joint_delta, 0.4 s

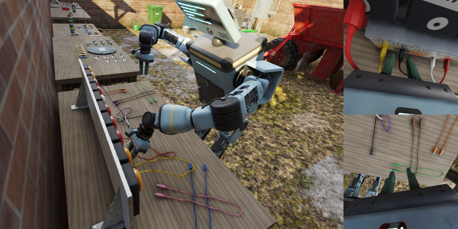R joints 150 73 -114 130 -79 88 -149, 380 -324 226, 8 2 -100, 42 -91 2, 32. L joints 117 28 -118 89 -125 51 -99, 643 162 45, 55 -1 -83, -1 -100 0, 32. Torso joints 425. Base. Camera 791 727 686, -44 -70 -57, -88 47 9

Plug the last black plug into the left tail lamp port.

R497500498500498498500500 L596564507676523586548500 T501
